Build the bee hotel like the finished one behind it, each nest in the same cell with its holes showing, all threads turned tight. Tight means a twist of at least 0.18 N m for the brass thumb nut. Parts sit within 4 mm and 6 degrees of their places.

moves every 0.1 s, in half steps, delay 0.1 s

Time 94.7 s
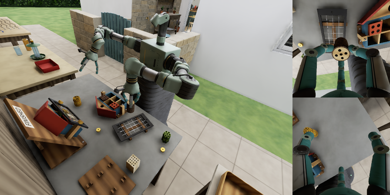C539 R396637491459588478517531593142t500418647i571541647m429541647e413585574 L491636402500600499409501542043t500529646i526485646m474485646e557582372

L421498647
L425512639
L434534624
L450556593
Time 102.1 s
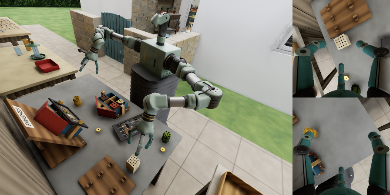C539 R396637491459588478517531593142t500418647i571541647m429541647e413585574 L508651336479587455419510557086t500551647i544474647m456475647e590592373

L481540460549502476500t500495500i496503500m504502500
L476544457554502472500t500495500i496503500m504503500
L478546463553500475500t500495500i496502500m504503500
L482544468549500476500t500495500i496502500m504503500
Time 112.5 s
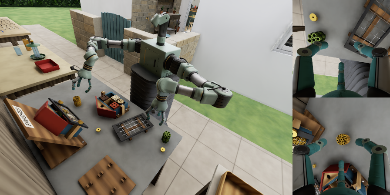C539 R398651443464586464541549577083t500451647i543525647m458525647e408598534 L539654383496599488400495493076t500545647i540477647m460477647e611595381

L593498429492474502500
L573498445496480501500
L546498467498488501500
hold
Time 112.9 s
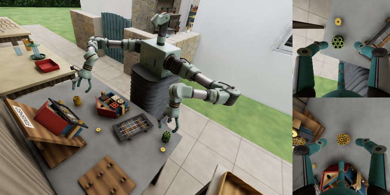C539 R398651443464586464541549577083t500451647i543525647m458525647e408598534 L552654373497599485402494481076t500545647i540477647m460477647e623598388

hold
hold
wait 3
L497496505
R499496503
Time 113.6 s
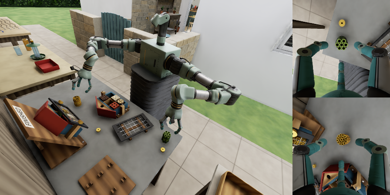C539 R397651443464586464541549577083t500451647i543525647m458525647e408598534 L553654372497599485402494480076t500545647i540477647m460477647e625598390

L497496505
hold
hold
R489514493515500487500t500502500i499499500m501499500
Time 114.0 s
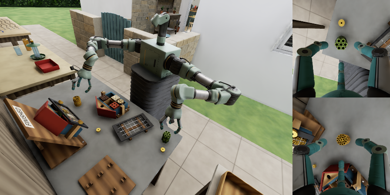C539 R397651443464586464541549577083t500451647i543525647m458525647e408598533 L553654372497599485402494480076t500545647i540477647m460477647e625598389

R478528482527500473500t500505500i496497500m504497500
R468540472538500461500t500505500
R465542469541502458500t500505500i496498500m504497500
R470542472538500461500t500505500i495498500m504498500
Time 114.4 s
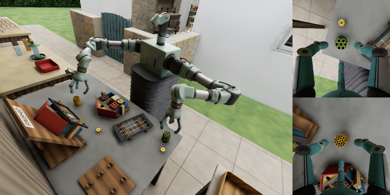C539 R394656440477595478547530583075t500455647i540523647m461522647e409597526 L553654372497599484402494480076t500545647i540477647m460477647e625598389

R476540476533500464500t500505500i495498500m505498500
R480538483528500470500t500505500i495497500m505498500
R489540491519500479500t500505500i496497500m505497500
R493542498t500505500i496497500m504497500
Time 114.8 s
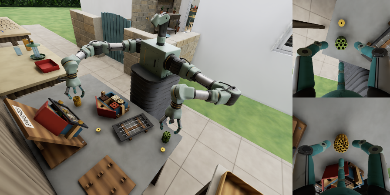C539 R390663436497600498550504586063t500461647i534520647m466520647e415598506 L553654372497599485402494480076t500545647i540477647m460477647e625598390

R499532503t500505500i495497500m505497500
Rt500505500i495497500m505497500 L499496504
R501504504t500505500i495497500m505497500
Rt500505500i495497500m505497500
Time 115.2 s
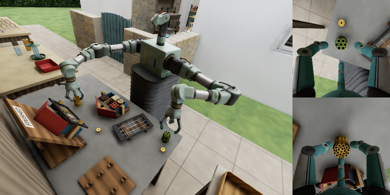C539 R390668436500600500550500587050t500468647i529517647m471516647e418601500 L553654372497599485402494480076t500545647i540477647m460477647e625598390

Rt500505500i495497500m505497500
Rt500503499i496498499m504497499
Rt500509496i488493495m512493495
Rt500515494i481489491m519489491
Rt500516494i480489491m520489491
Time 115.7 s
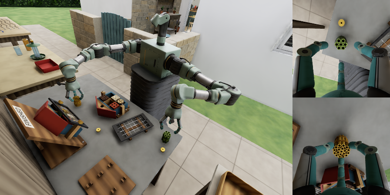C539 R390669436500600500550500587044t500470646i526515647m474515647e418601500 L553654372497599485402494480076t500545647i540477647m460477647e625598389

hold
R501496504
R501492504
R501476504
R501450504
R503416503500494500500
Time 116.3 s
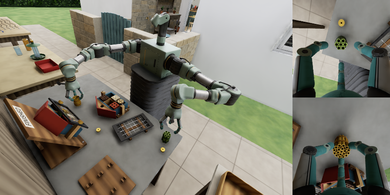C539 R390667436500600500550500587044t500471646i526515646m474515646e418601500 L553654372497599485402494480076t500545647i540477647m460477647e625598389

R508382504500484500500
R530370503500474500500
R568378502500468500500
R608410502500464500500
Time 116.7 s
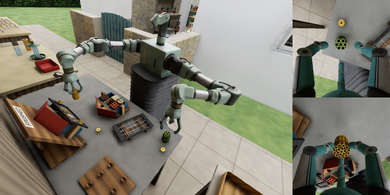C539 R392650435500600500542500591044t500471646i526515646m474515646e418591502 L553654372497599485402494480076t500545647i540477647m460477647e625598390

R637446503502464499500
R652474511502464499500
R657490524501464497500
R654496543499464498500
